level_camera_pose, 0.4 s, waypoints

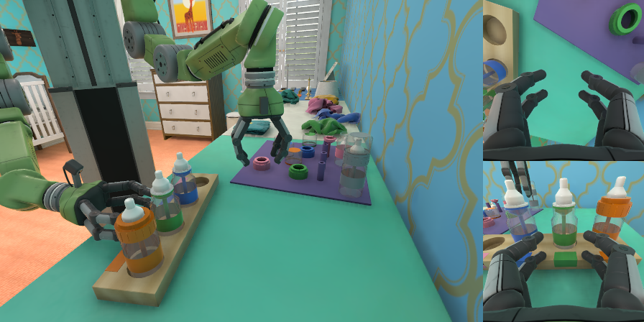R -215 263 374, 98 14 -14, -14 0 -99, 61, tips 18 -38 146, 18 39 146, -18 39 146, -18 -38 146. L 34 199 477, 0 100 0, 100 0 10, 53, tips 19 35 146, 18 -35 147, -18 -35 147, -18 35 147. Base. Camera 322, -2 40 92, 100 5 0
R446566344598514486486500401061t500500500i500500500m500500500r500500500 L509550369500600500600500510053t500500500i500500500m500500500r500500500 B500500500

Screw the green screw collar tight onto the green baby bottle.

R446566343598514486486500401062i500501500m500501500 L528557389500600500585500553053m500499500
